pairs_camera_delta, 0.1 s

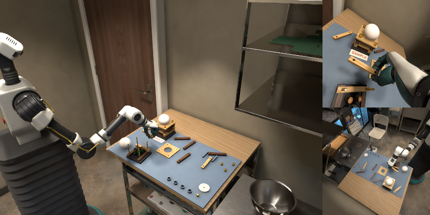R -60 172 1475, 5 87 49, 82 -32 48, 12, tips 15 33 124, 24 60 125, 6 60 125, -10 40 59, -21 41 53. Base. Camera 983, -5 -87 -48

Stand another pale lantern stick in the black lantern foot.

position x=-26 y=-6 z=-50 rotation rx=+0.1 ry=-6.9 rz=-3.5 grip=-12 thumb thumb_x=+1 thumb_y=+10 thumb_z=-3 index index_x=-1 index_y=-5 index_z=-2 middle middle_x=+0 middle_y=-4 middle_z=-2 ring ring_x=+0 ring_y=+1 ring_z=-2 little little_x=+0 little_y=+0 little_z=-1 | base forward=+0 left=+0 turn_left=+0.0
